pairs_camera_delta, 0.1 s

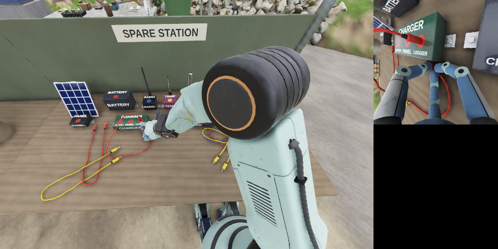R -221 37 672, -64 12 76, 60 69 40, 7, tips 0 -18 147, 8 1 143, -9 1 144. Base. Head -3 54. Camera 581, 0 -58 -81

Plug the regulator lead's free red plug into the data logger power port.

position x=+0 y=+0 z=+0 grip=-7 thumb thumb_x=+0 thumb_y=+0 thumb_z=+0 index index_x=-11 index_y=-1 index_z=-6 middle middle_x=+12 middle_y=-2 middle_z=-6 | base forward=+0 left=+0 turn_left=+0.0 | head pan=-0.1 tilt=-0.1
